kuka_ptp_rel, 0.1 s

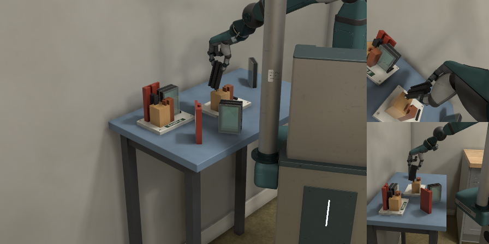R joints -57 -10 127 18 -3, 295 386 172, 10 10 -99, 51 85 13, 18, tips 15 24 124, 14 69 125, 7 45 63. Torso joints 491. Base. Camera -1336 50 781, 86 24 -44, 26 -96 -2

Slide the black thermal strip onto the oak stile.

PTP_REL {A1 -0.03, A2 0.18, A3 0.19, A4 -0.37, A5 0.02}
GRIP(2.5)
